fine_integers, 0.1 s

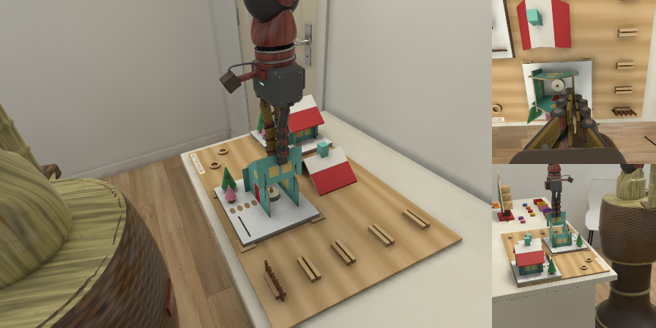R 450 146 166, 0 1 -100, 23 -97 0, 2. Camera 338 -312 475, 8 82 -57, 98 -17 -11
45030,14626,16556,-31160,-3575,-62,169

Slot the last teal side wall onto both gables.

44955,14932,16293,-31154,-3575,-49,0
